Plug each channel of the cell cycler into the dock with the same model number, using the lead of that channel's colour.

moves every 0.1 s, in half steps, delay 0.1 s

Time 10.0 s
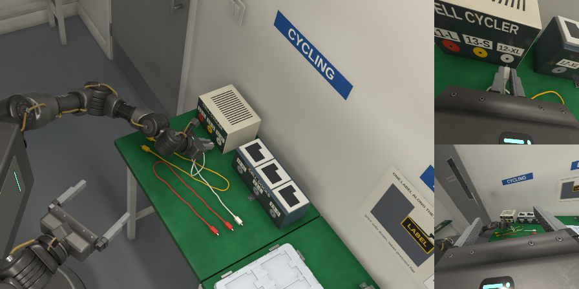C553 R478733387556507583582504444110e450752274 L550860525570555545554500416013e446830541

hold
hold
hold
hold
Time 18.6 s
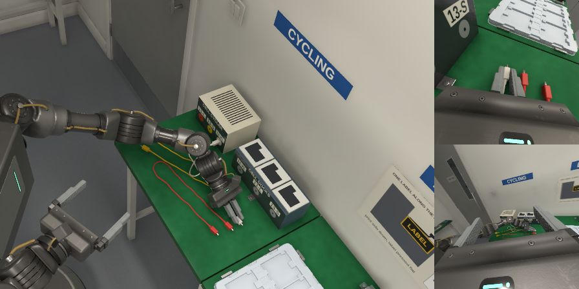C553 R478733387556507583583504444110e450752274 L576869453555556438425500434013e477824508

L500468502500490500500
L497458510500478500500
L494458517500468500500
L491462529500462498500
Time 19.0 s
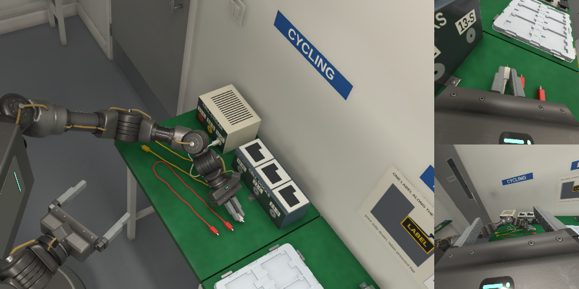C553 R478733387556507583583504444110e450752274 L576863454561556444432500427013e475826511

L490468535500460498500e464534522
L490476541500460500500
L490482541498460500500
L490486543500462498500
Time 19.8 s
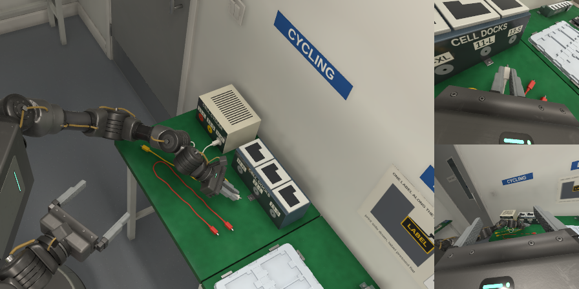C553 R478733387556507583583504444110e450752274 L571855470581555482478500402013e464835519

L489496545500460500500
L491498547500460498500
L489500547502460498500
L489502547500460500500
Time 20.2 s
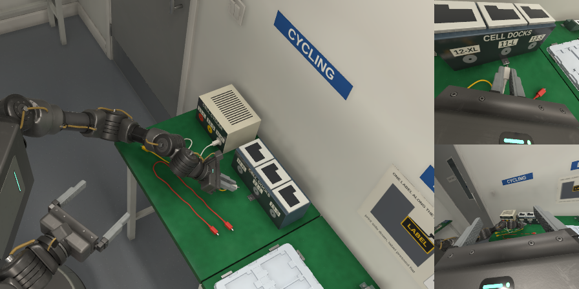C553 R478733387556507583583504444110e450752274 L569854479584555504505500400013e461837519

L491504547500462500500
L493506548500462500500
L493510548502460500500
L497516544500460500500
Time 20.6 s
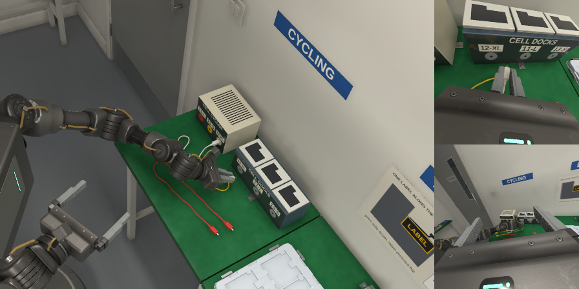C553 R478733387556507583583504444110e450752274 L568855488580555525531499405013e462836520

L502522538500462500500
L507524527500470500500
L508520517502480500500
L505512507
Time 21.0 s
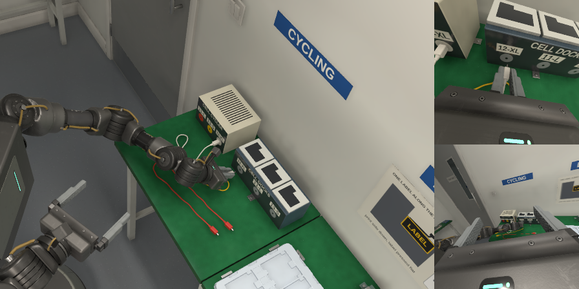C553 R478733387556507583582504444110e450752274 L568859495572555543552499414013e466833518

L502504502500496500500
L500500500
hold
hold
L508500505
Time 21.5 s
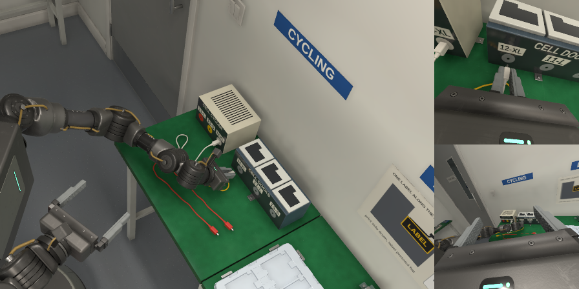C553 R478733387556507583583504444110e450752274 L569860496570555545554500416013e467832517

L515500510500500502500
L519500512
L517500510
L515500510
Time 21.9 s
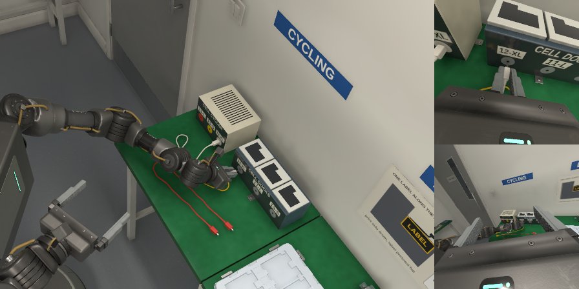C553 R478733387556507583583504444110e450752274 L571861497570555545554500416013e468832516

L515498512
L517500512
L523500514
L526500517
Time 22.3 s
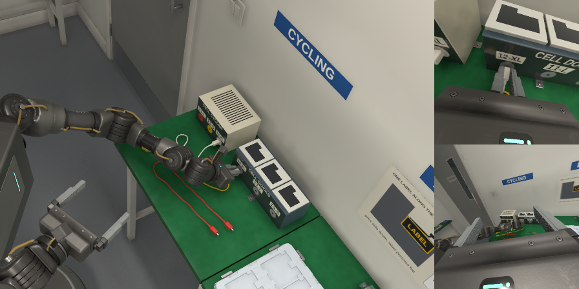C553 R477733387556507583583504444110e450752274 L574860499570556545554500416013e469831515

L528500519
L524500517
hold
L517500512
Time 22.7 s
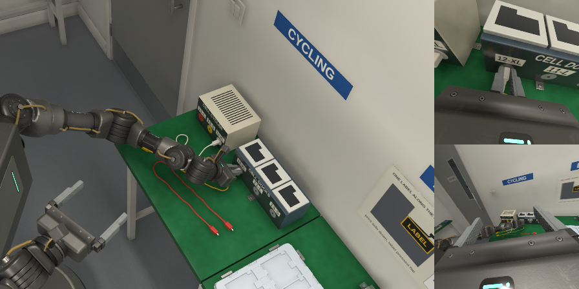C553 R476733386556507583583504444110e450752274 L575860500569557545554501416013e470831514

L507500507
L502500502
L498500500
hold
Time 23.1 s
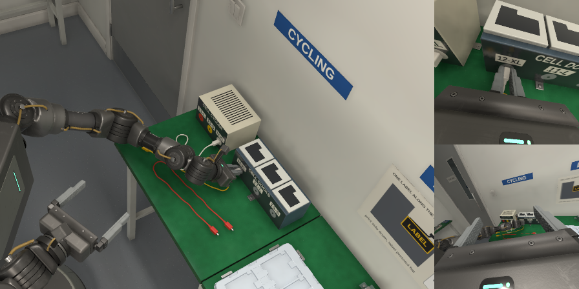C553 R478733387556507583583504444110e450752274 L575860500569556545554500416013e470831515

hold
hold
hold
L498500498500500500521
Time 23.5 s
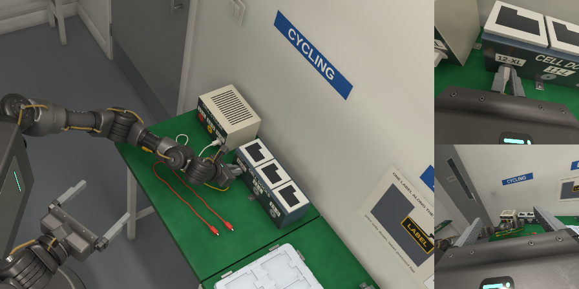C553 R478733387556507583583504444110e450752274 L575860500570555545554500416013e470831515

hold
hold
hold
hold
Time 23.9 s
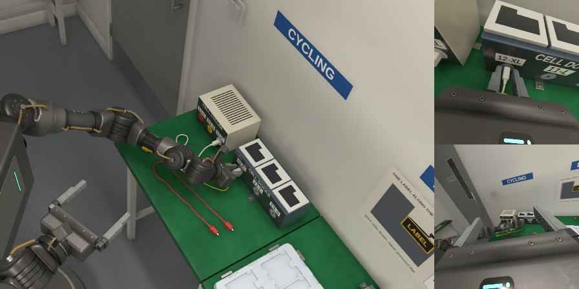C553 R478733387556507583583504444110e450752274 L574861499570555545554500416030e469831515

hold
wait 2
L494482495500504500500
L489464487500510500500e489510507
L484458476500522500500
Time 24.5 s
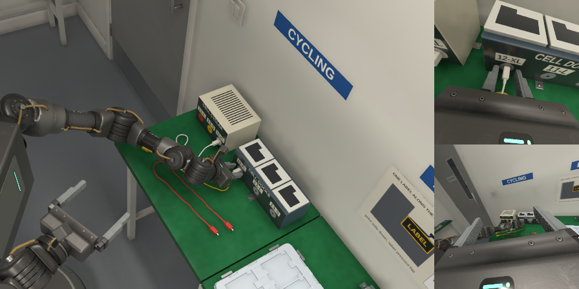C553 R478733387556507583583504444110e450752274 L574860499570556545554500416034e469831515

L484464464498532500500
L484472456500538500500
L485480450500542500500
L487488446500544500500
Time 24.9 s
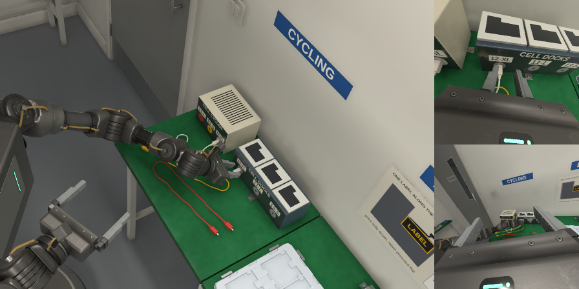C553 R478733387556507583583504444110e450752274 L571852493577556531537500407034e464835518

L487492446500542500500
L490496445500542502500
L490498445500542502500e493518485
L490500443498542502500
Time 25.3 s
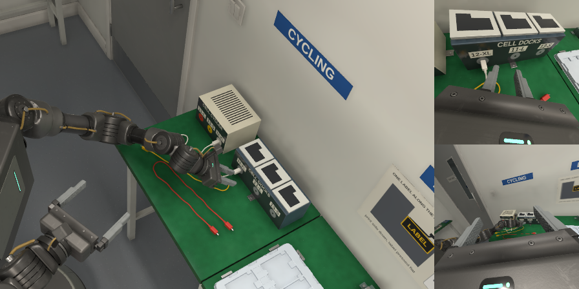C553 R478733387556507583583504444110e450752274 L568850482583556507509500400034e461840517

L490502443498542500500
L492504445500542500500
L492506445500542500500
L492508445500542502500
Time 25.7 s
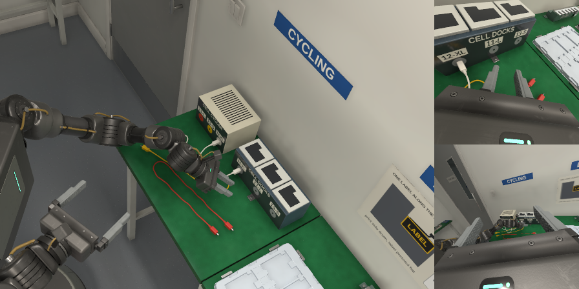C553 R478733387556507583583504444110e450752274 L566851471581556484481500402034e461841515

L492510445500542502500
L494512445500542500500
L493514447500542500500
L495522449500542500500
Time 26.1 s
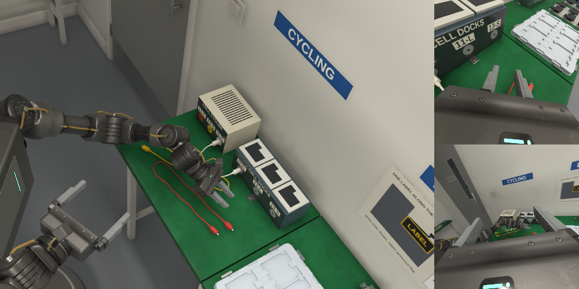C553 R478733387556507583583504444110e450752274 L565853460573557462454500411034e463838515

L499528454500540502500
L501530468500532502500
L502526480500522500500
L501516494
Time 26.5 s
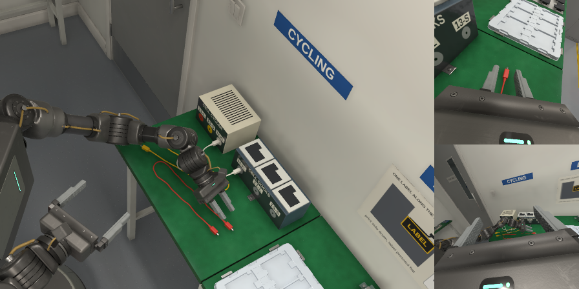C553 R478733387556507583582504444110e450752274 L565858451560557444432500426034e468835513

L500506498500504500500
hold
hold
hold
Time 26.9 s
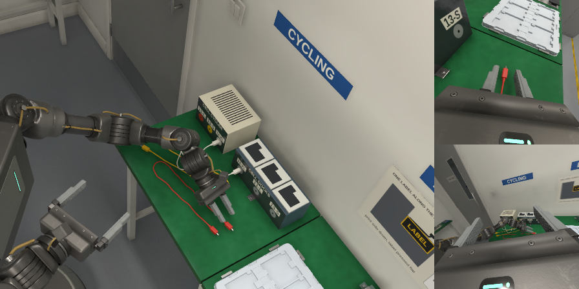C553 R478733387556507583583504444110e450752274 L565860451557557441429500430034e469834512

L507510495
L511522487e504508478
L514534485
L512536485500502500500
L509532493
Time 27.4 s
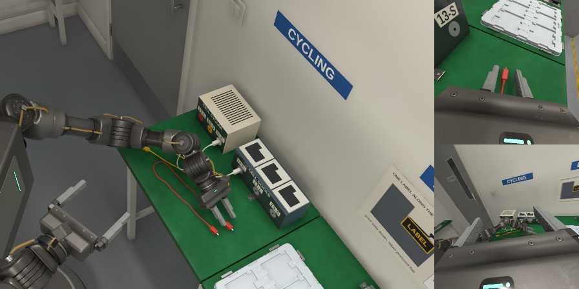C553 R478733387556507583583504444110e450752274 L567864449557557441429500430034e469835509

L504522496
L500512500
hold
hold
